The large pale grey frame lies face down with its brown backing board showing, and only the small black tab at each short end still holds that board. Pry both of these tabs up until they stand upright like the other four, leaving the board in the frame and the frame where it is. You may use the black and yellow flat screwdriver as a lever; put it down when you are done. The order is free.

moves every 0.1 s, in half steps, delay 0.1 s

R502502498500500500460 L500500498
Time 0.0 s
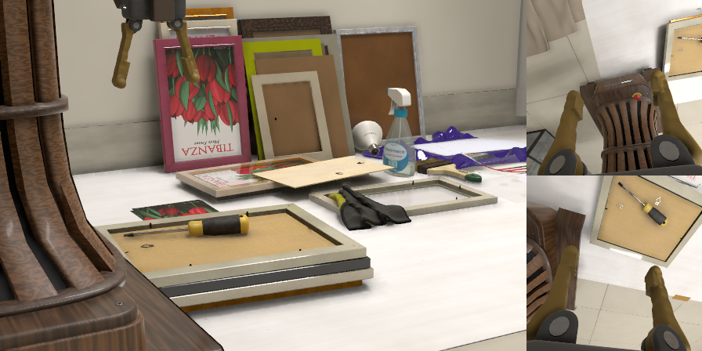C514 R461548579500600500590500544100e458419593 L371522581500600500590500544100e327426535

R508510498500494500460 L502500498
R516522497500484500460
R530544495502466500463
R546568492502448500500
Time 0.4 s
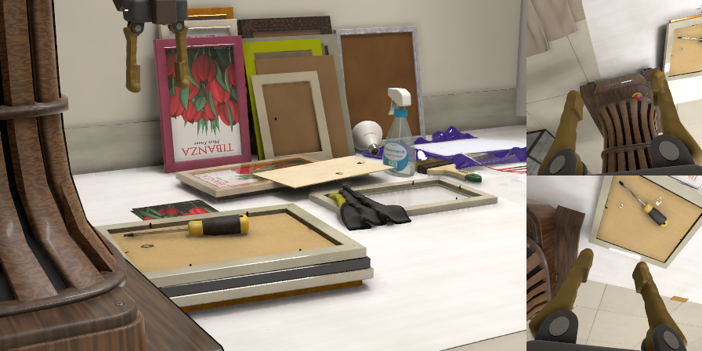C514 R463551579500600500586500550044e458422593 L371522581500600500590500544100e327426535

R558588490504432500500
R566602488504422500500
R570606486504416500500
R572608486504414498500
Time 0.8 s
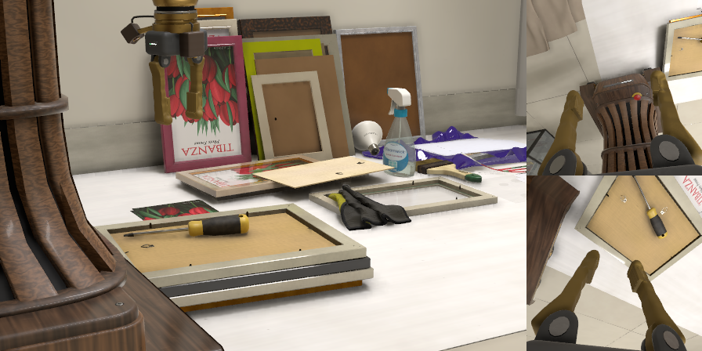C514 R471563577500600501565499576044e459434594 L371522581500600500590500544100e327426535

R572608486504414498500
R572608486504414498500
R572608486504416500500
R572608486504416500500
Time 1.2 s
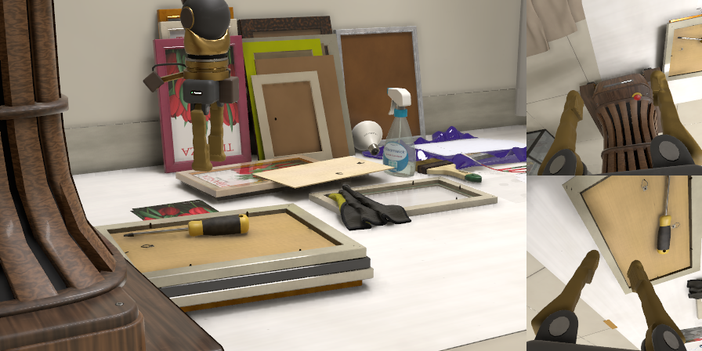C514 R483582575500600503518497598044e459459591 L371522581500600500590500544100e327426535

R568608486504418500500
R568606486504420498500
R562602488504434498500
R554594488502452498500
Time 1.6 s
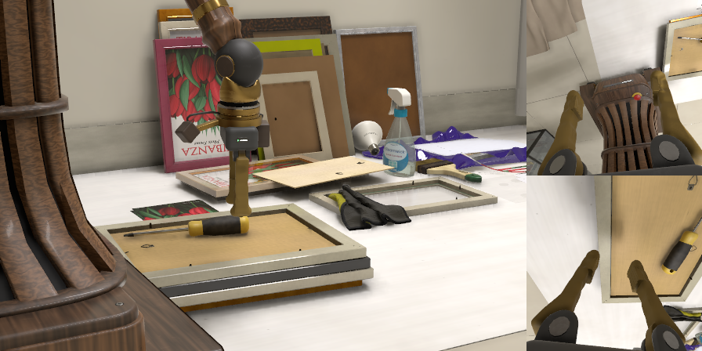C514 R494599574498600504475495597044e462478582 L371522581500600500590500544100e327426535

R542580493502470500500
R530560495
R520538497
hold
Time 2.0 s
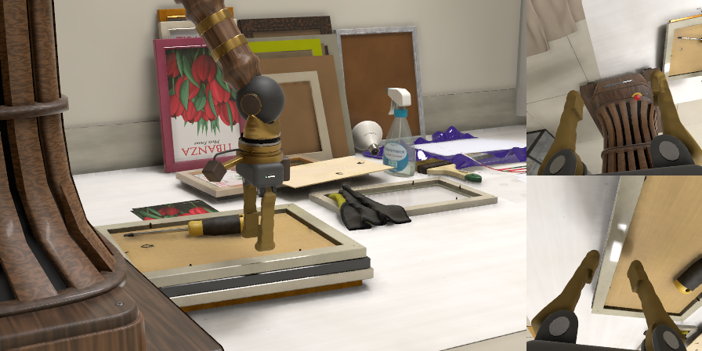C514 R499609573498600505463495593044e466487576 L371522581500600500590500544100e327426535

hold
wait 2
R500502498
hold
R498504496
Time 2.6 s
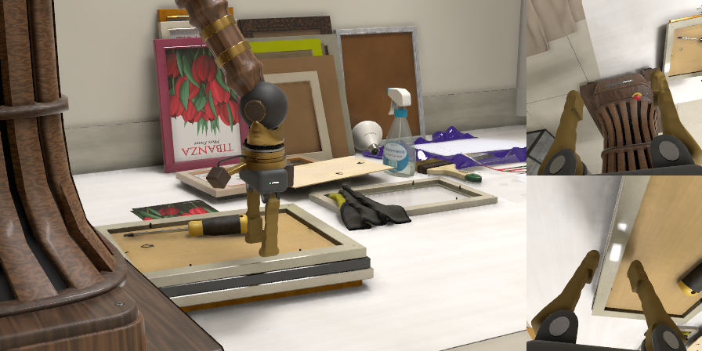C514 R500610573498600505463495593044e467489574 L371522581500600500590500544100e327426535

R498506496
hold
hold
hold
hold
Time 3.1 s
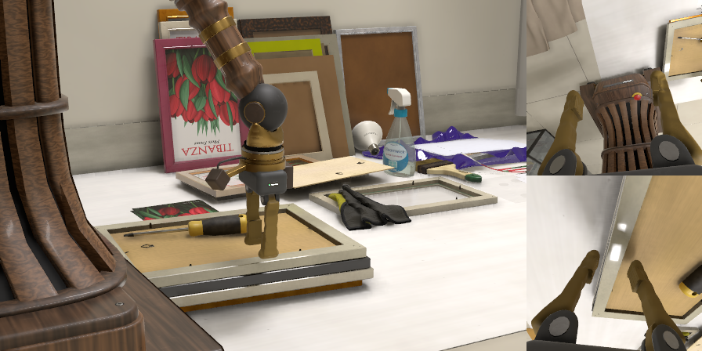C514 R500611572498600505463495593044e467490573 L371522581500600500590500544100e327426535

R500512500
R502522500
R502532500
R502534498
R500530500
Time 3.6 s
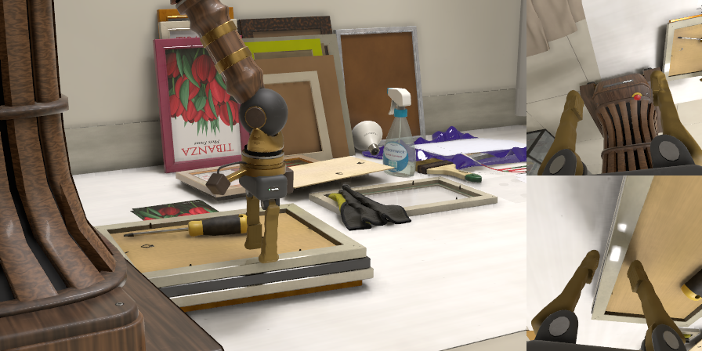C514 R500614572498600505463495593044e469493571 L371522581500600500590500544100e327426535

R500524498
hold
hold
hold
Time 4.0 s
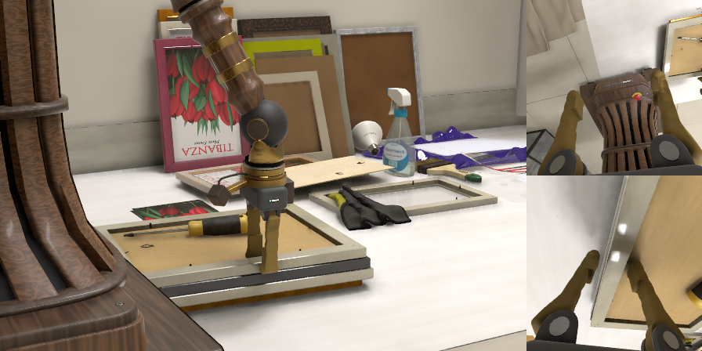C514 R500617572498600505463494593044e470494568 L371522581500600500590500544100e327426535

hold
R500504498
R500502498498500500474
hold
hold
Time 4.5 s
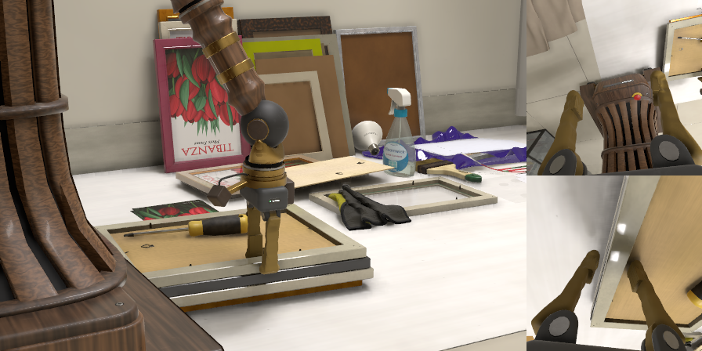C514 R500617572498600506463494593044e470494568 L371522581500600500590500544100e327426535

hold
hold
hold
hold
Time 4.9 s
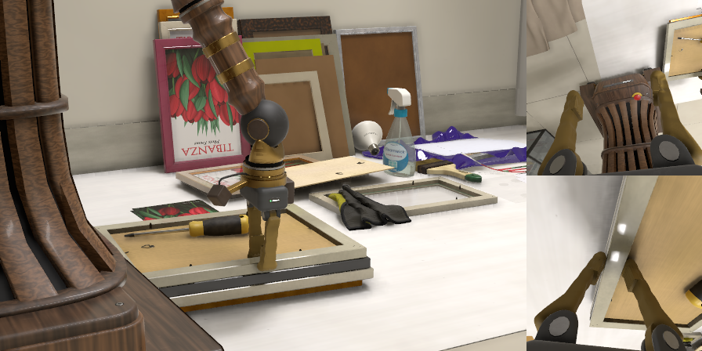C514 R500617573498600505463494593026e470494569 L371522581500600500590500544100e327426535

hold
R498502492500504500500
R496502490500508500500
R493502484498514500500
R489502482498520500500
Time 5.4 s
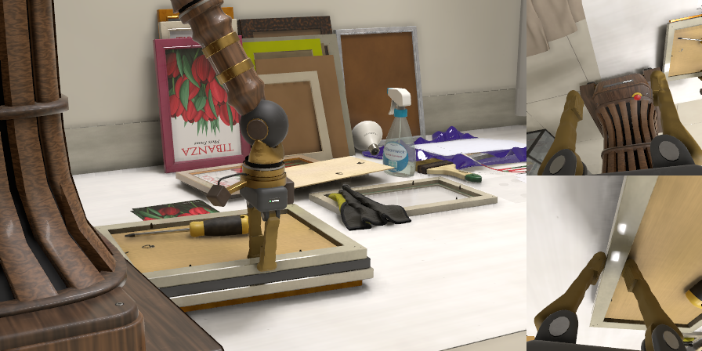C514 R500617572498600505465494594026e470494569 L371522581500600500590500544100e327426535

R487502476498528500500
R485502472500534500500
R483502471500540500500
R481502471500540500500
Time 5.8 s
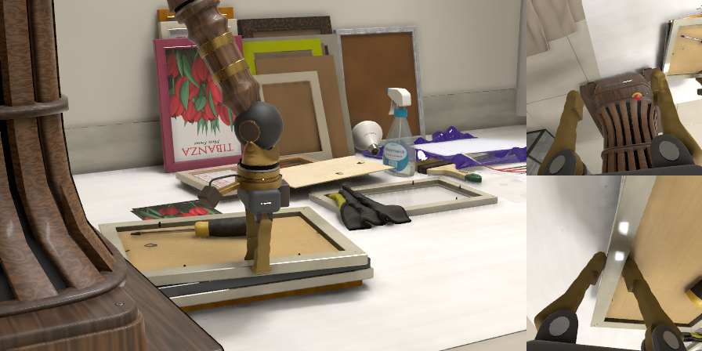C514 R498617568499600506479494598026e469494569 L371522581500600500590500544100e327426535

R481502475498540500500
R481502477498540500500
R481502479498540502500
R479502479500540502500
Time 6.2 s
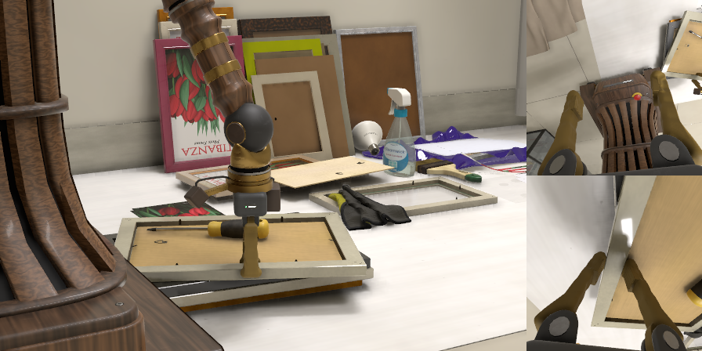C514 R495617565500600506500494600026e467493570 L371522581500600500590500544100e327426535

R479502481500540502500
R477502485500538502500
R480502487500538502500
R482502489500538502500
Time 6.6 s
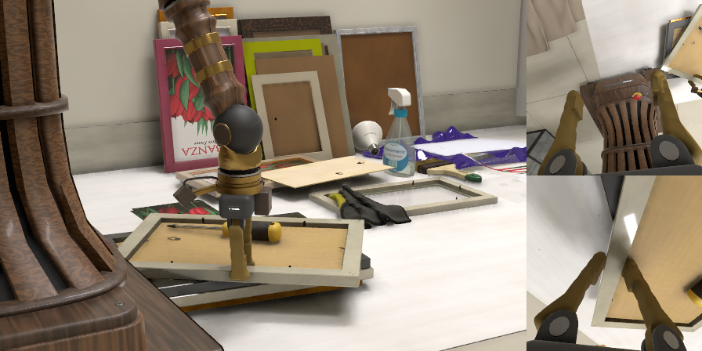C514 R492617562501600506518494598026e467493570 L371522581500600500590500544100e327426535

R484502491500534502500
R484502493500530502500
R488502494500522502500
R490502496500516502500
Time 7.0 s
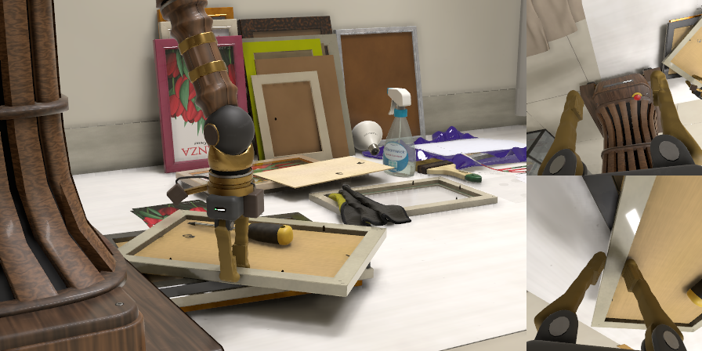C514 R490617561502600505536494593026e467492571 L371522581500600500590500544100e327426535

hold
hold
hold
hold
hold
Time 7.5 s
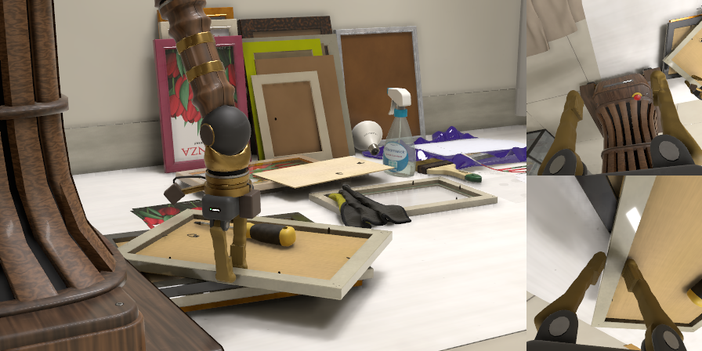C514 R489617561502600505540494592026e467492571 L371522581500600500590500544100e327426535

hold
R500502502
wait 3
R500502500500502500515
hold
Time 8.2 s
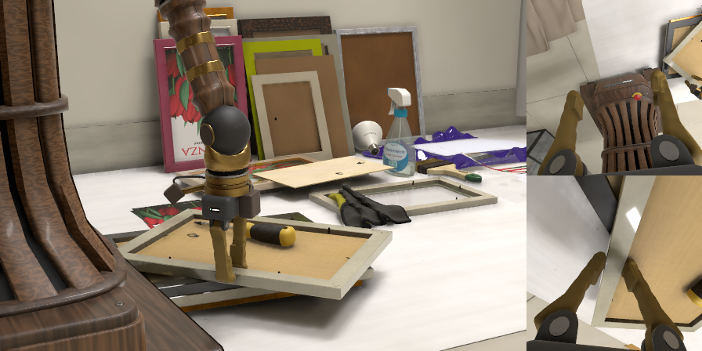C514 R489617561502600505540494591026e467492571 L371522581500600500590500544100e327426535

hold
hold
R500496500
R502484502
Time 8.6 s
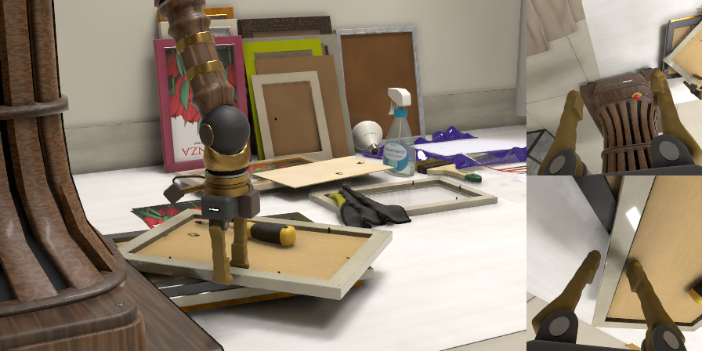C514 R489617561503600505541494591041e466492571 L371522581500600500590500544100e327426535

R504466508
R509448516498502502500
R517442535500506502511
R530448559500510500500
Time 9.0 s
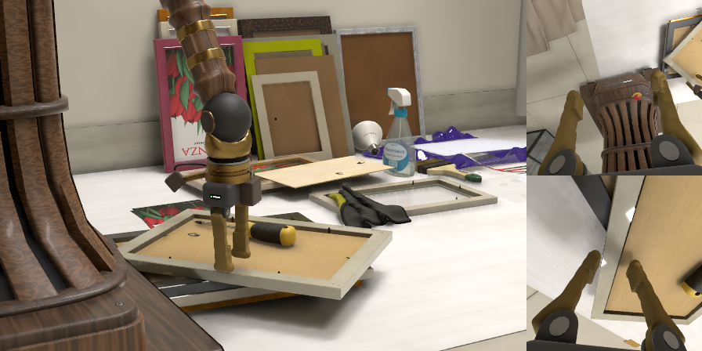C514 R490610563502600505542494591041e467486577 L371522581500600500590500544100e327426535

R543462585500516500500
R550474606500520500500e591446525
R554484614500520500500e608454508
R552488608502520500500e614466492
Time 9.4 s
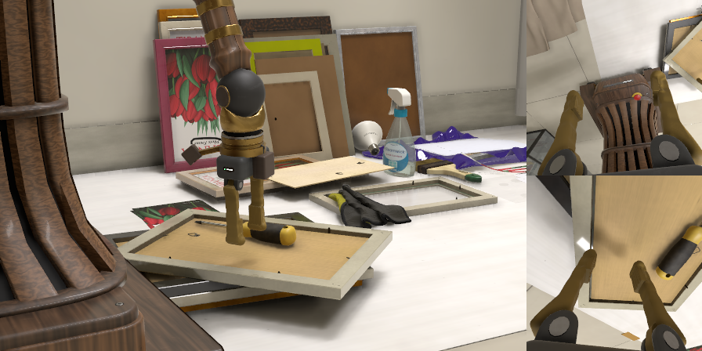C514 R495605575503600505549495587052e474479581 L371522581500600500590500544100e327426535

R549492598502518500500
R545500587502514498500
R543508579502512498500e596522441
R540512571504508498500e562540440
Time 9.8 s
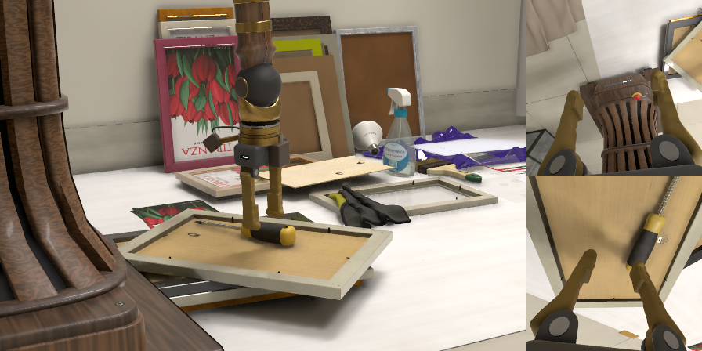C514 R502605590503600504557494582052e493475578 L371522581500600500590500544100e327426535

R530516553
R519520533502504502500
hold
hold
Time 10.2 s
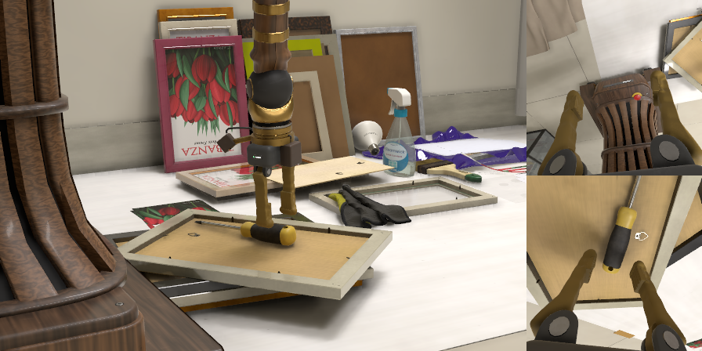C514 R507607599504600505559493581052e502481570 L371522581500600500590500544100e327426535

R500506502
hold
hold
hold
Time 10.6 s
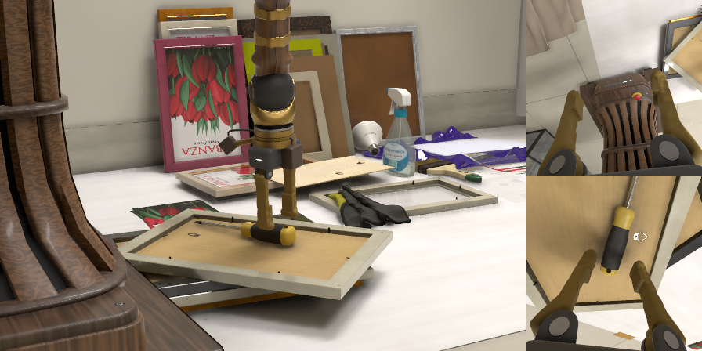C514 R507608599504600506559493580052e502483568 L371522581500600500590500544100e327426535

R498512500500502500500
R496522500500504500500
R496532498
R496536498500504500500
R498532498
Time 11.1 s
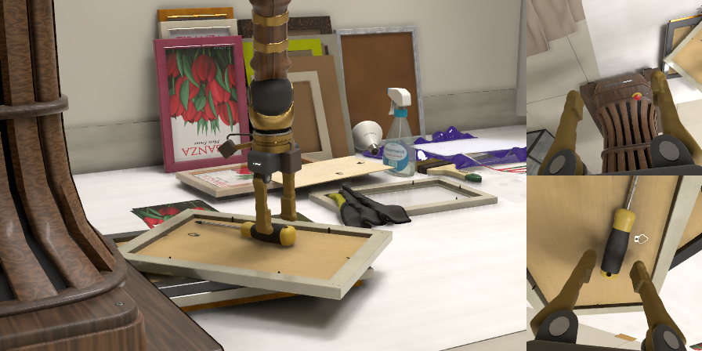C514 R506610599504600506560493579052e500486566 L371522581500600500590500544100e327426535

R500526496
R500516496
hold
R500504498
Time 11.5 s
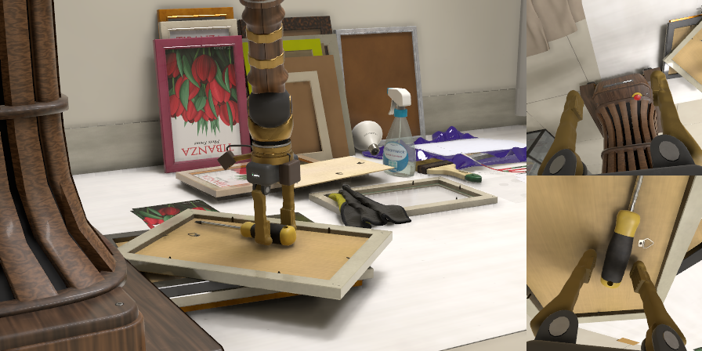C514 R506614599504600505561493579052e495493561 L371522581500600500590500544100e327426535

R500502498500500500460
R500500498500500500460
R500500500500500500460
R500500500500500500465
